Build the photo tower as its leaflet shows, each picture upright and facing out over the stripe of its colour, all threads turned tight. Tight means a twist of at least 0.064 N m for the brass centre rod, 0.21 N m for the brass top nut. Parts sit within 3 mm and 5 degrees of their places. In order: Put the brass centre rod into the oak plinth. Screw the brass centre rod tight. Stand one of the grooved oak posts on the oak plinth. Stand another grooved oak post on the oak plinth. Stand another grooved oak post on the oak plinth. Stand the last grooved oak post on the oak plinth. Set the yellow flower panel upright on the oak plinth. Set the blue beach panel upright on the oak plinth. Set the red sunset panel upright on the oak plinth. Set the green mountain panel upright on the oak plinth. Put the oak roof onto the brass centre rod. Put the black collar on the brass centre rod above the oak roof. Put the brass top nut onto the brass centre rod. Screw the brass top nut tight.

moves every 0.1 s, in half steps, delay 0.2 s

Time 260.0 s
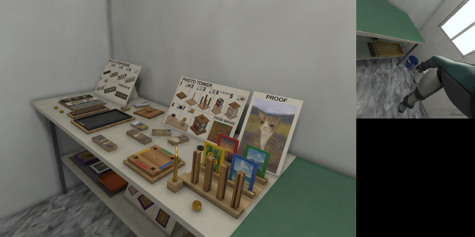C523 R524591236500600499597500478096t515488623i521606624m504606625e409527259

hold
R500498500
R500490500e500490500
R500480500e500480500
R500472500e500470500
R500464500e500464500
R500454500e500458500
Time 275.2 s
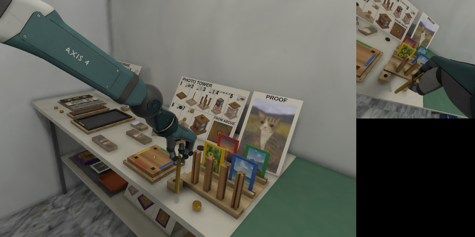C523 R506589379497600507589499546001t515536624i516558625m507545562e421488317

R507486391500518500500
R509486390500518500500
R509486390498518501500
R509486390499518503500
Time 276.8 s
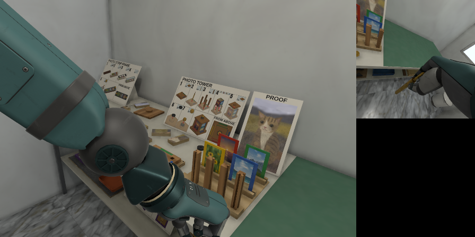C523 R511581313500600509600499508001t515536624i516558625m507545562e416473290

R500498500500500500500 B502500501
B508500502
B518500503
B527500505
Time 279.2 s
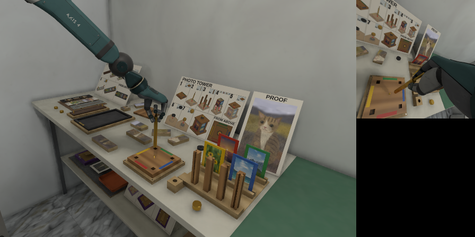C523 R483581442499600508598499521001t515536624i516558625m507545562e391473406

hold
hold
R499512496502502499500
R500526494502504499500
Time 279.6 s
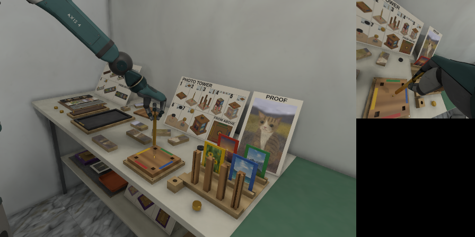C523 R482581442499600508598499521001t515536624i516558625m507545562e391473407

R499534490502504499500
R499536490504504499500
R498532494
R499524498502502499500
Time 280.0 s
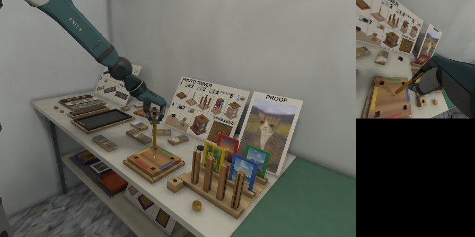C523 R482587441500600510598498519001t515536624i516558625m507545562e394476407

R499514498
hold
hold
hold
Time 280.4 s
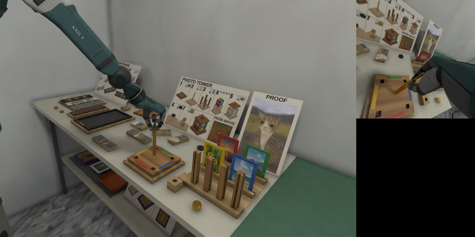C523 R482591440500599511598498517001t515536624i516558625m507545562e395477407

hold
R499500503
R497502503
hold
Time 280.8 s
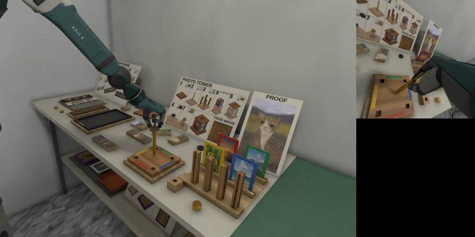C523 R482591440500599511598498517001t515536624i516558625m507545562e395477407

R498502501
hold
R500500500
hold
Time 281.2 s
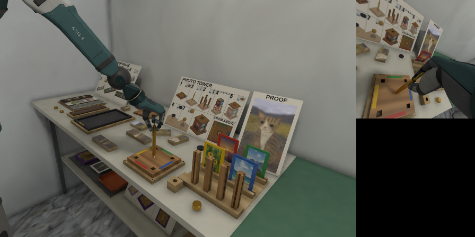C523 R482592441500599511598498517001t515536624i516558625m507545562e396477407

hold
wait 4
R502500499
hold
Rt501513495i503485494
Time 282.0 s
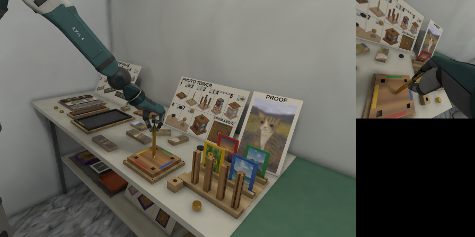C523 R482592441500599511598498517001t515536624i516558625m507545562e396478407

R500502500
R500504500
R502504499
R502504499
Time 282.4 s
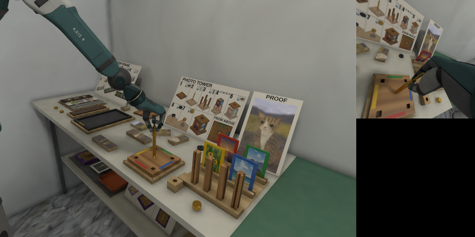C523 R482593441500599511598498517001t515535624i517558625m507545562e396478408

R502504499
R500504500
R498504501
R498506501
